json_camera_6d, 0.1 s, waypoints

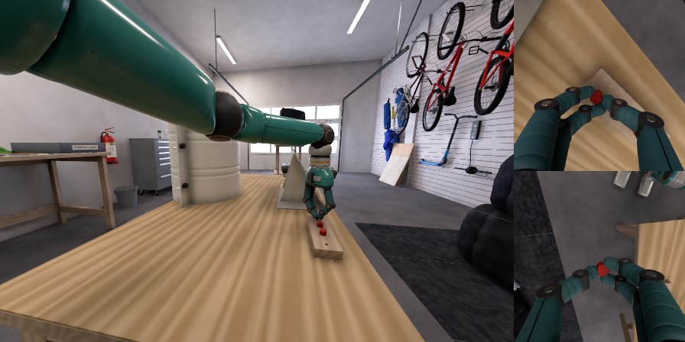R 345 33 145, 0 99 16, -97 -4 23, 4, tips 0 -10 144, 12 13 146, -12 8 146. L 187 132 529, 1 99 15, 52 13 -85, 0, tips 0 11 144, 12 -15 147, -12 2 142. Base. Head 34 9. Camera 876, 0 -99 -15
{"right": {"position": [0.345, 0.033, 0.145], "rotation": [-0.229, 0.158, -0.961, -0.973, -0.039, 0.225], "gripper": 0.004, "thumb": [0.000, -0.010, 0.144], "index": [0.012, 0.013, 0.146], "middle": [-0.012, 0.008, 0.146]}, "left": {"position": [0.187, 0.132, 0.529], "rotation": [0.856, -0.090, 0.509, 0.517, 0.126, -0.847], "gripper": 0.000, "thumb": [0.000, 0.011, 0.144], "index": [0.012, -0.015, 0.147], "middle": [-0.012, 0.002, 0.142]}, "base": [0.000, 0.000, 0.000], "head": [0.599, 0.155]}

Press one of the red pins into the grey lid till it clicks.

{"right": {"position": [0.345, 0.032, 0.145], "rotation": [-0.232, 0.155, -0.960, -0.973, -0.040, 0.228], "gripper": 0.000, "thumb": [0.000, 0.009, 0.135], "index": [0.012, -0.009, 0.135], "middle": [-0.012, -0.002, 0.141]}, "left": {"position": [0.187, 0.138, 0.530], "rotation": [0.858, -0.095, 0.504, 0.513, 0.128, -0.849], "gripper": 0.000, "thumb": [0.000, 0.001, 0.140], "index": [0.012, 0.003, 0.140], "middle": [-0.012, 0.003, 0.143]}, "base": [0.000, 0.000, 0.000], "head": [0.598, 0.155]}
